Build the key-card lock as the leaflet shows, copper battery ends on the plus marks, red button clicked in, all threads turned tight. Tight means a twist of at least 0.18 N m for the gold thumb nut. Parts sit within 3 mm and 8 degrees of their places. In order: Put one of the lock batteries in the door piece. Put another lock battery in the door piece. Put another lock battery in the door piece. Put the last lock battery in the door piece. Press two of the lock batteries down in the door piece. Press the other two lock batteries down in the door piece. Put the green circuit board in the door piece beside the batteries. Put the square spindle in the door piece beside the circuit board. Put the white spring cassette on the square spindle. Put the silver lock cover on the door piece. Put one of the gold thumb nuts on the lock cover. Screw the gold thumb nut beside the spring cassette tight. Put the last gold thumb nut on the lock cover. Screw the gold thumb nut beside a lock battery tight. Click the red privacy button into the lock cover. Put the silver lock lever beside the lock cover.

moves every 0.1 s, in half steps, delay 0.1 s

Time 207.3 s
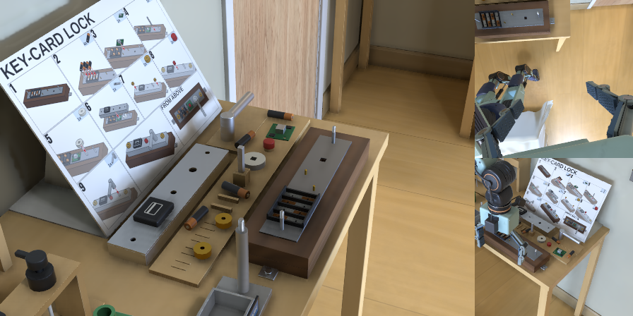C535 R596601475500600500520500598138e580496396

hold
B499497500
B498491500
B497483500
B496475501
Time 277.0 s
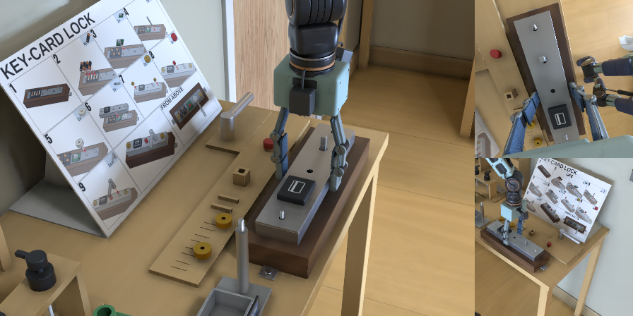C535 R522649459500600500592500461074e538512405

R500474500
R498460499
R495454496
R483464489500494500466
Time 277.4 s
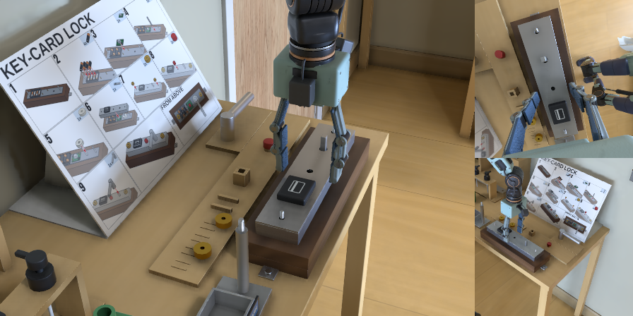C535 R522643459500600500592500461074e542509401

R466482475500486500500
R445498459500468500500
R427504447498444499500
R416504439500426500500
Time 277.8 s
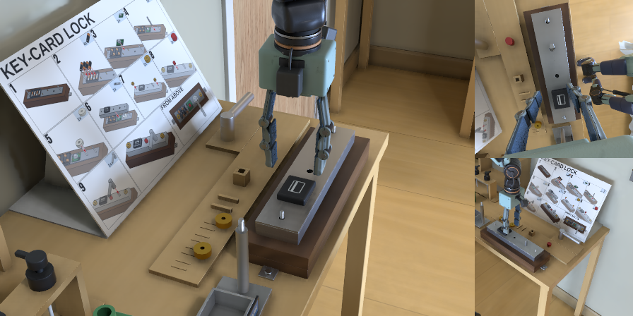C535 R513639452500600500598500479049e541508396

R408502432500418500500
R409502431500418500500
R417504437499424502500
R429510448499434502500
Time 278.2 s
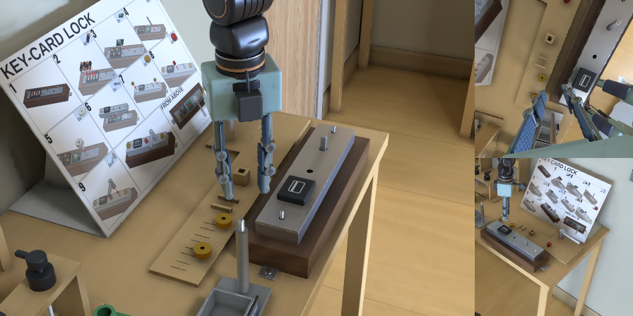C535 R493640437501600501592499539040e538510392

R443520460499446502500
R460536471499460502500
R481550485499478502500e470528502
R494548495499490502500e475524503
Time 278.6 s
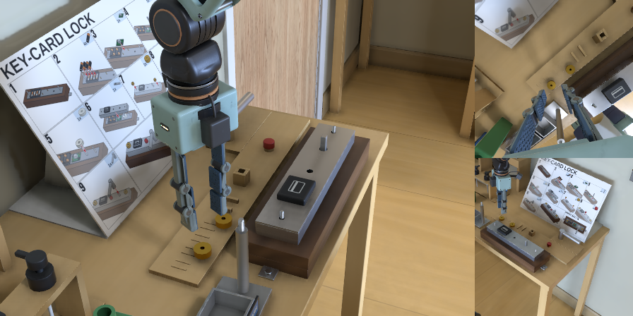C535 R482646429501600500572499569040e532515392

R498532499e485516506
R500514503502500501500e495506506
Re499502502
R500502500
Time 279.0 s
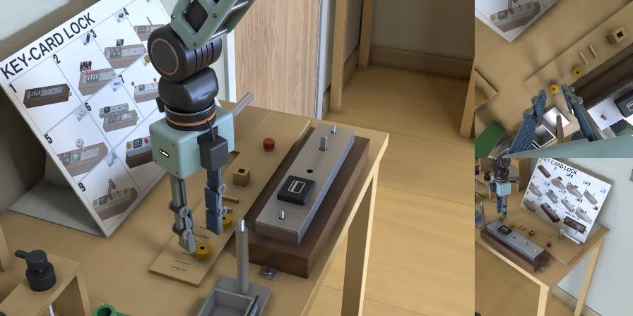C535 R482652429500600500570500572040e529518393

hold
hold
R500514500
R501528498499500502500
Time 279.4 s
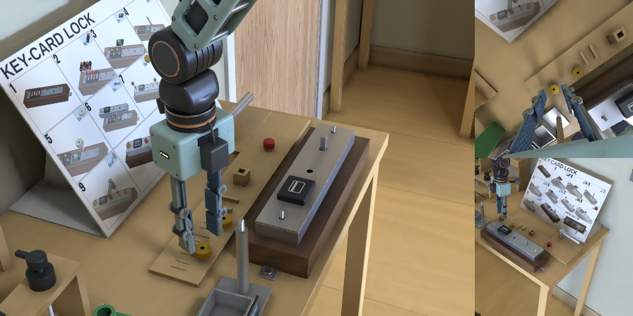C535 R482653429500600501570500571040e529518393

R500528500
R500518500
hold
R500504500
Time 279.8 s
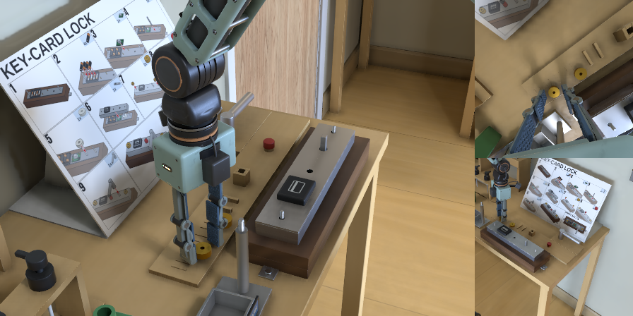C535 R482658429499600500570500571040e527520395

hold
R500500500500500500477
hold
hold
hold
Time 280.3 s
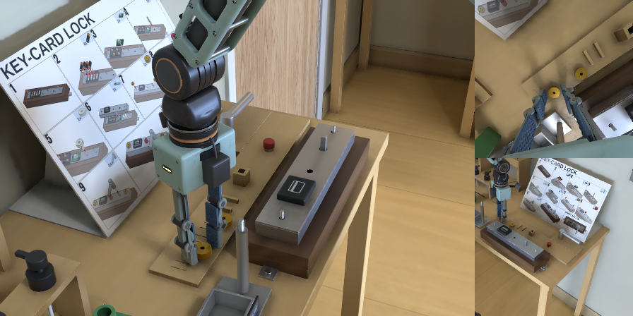C535 R482658429499600500570500571027e527520395

hold
hold
hold
hold
R500480500
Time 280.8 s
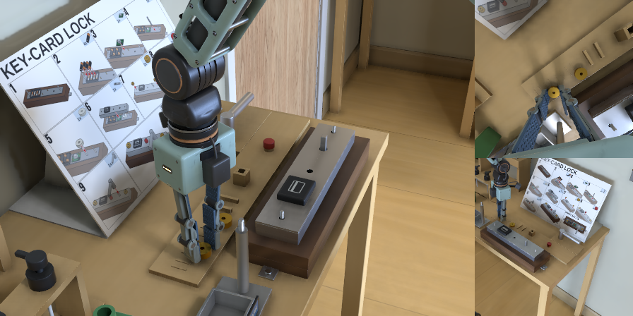C535 R482658429499600500570500571026e527520395

R502456501
R507436508498494499500
R515430517498486499500
R531444535500468500500
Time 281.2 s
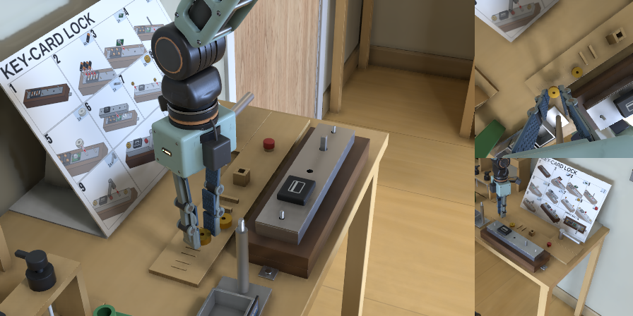C535 R483647430499600500567501574026e534514394

R549464554500448500500
R564478574498424499500
R572486583500406497500
R579490588500396500500
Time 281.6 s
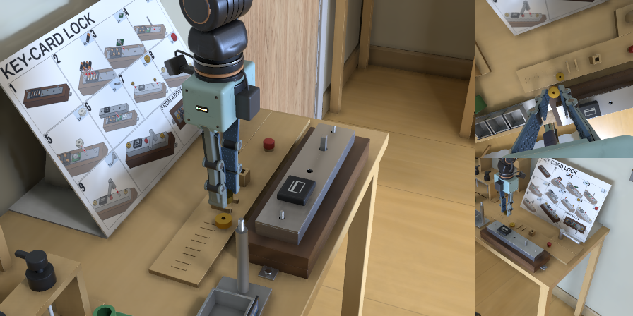C535 R494640443500600499527501596026e544508405

R583488591500390500500
R585488593500388500500
R583488591501388498500
R580488592501390498500
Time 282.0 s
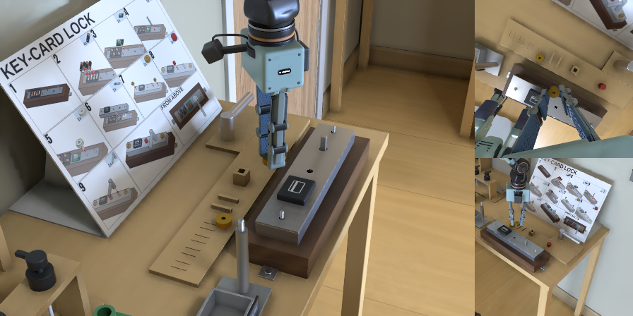C535 R512637463500600500448500585026e557506419

R582488593500394500500
R577490586500410500500
R567492573500432500500
R549504557500456500500
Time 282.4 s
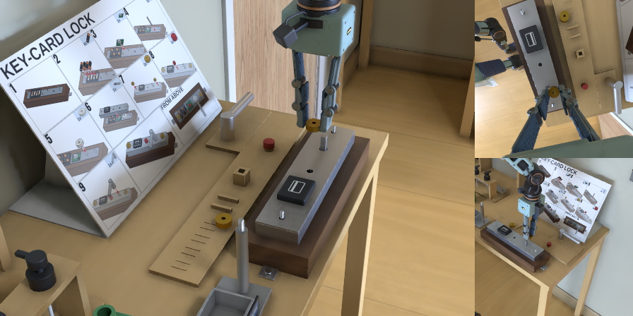C535 R529635483500600500404500528026e569508429

R533518536500482500500e507512523
R516522518503494500500e496510512
R503518505503498500500
R500510500
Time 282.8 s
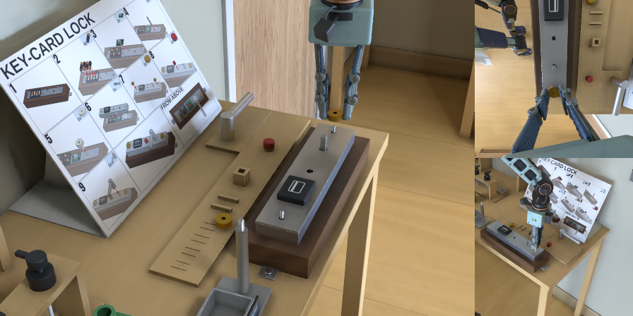C535 R535638490500600500401500515026e569510433

hold
hold
R500504500
R500508500
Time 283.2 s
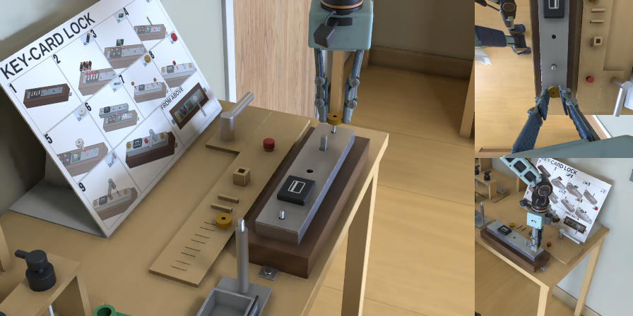C535 R535639490500600501401500514026e569511433

R499510502
R500512500
R500514500
R500514500
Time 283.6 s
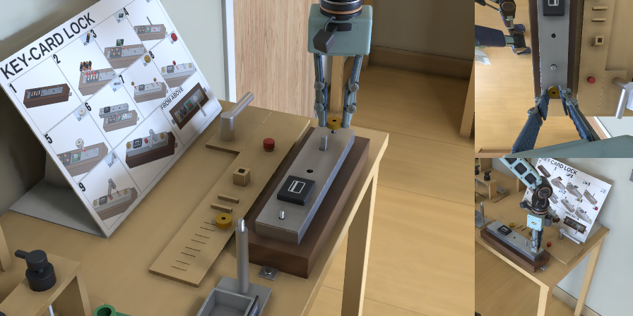C535 R535642490500600501401500515026e568512435

R500510500
hold
hold
R500506500500548500500
R500506500500596500500
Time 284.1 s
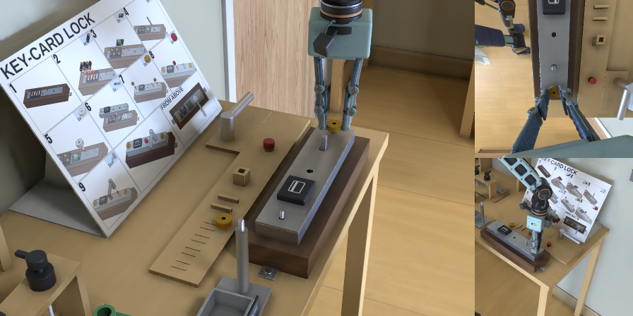C535 R535642490500600500402500519026e567512435

R500506500500614500500
R499506502500616500500
R499506502500618500500
R499504502501618498500
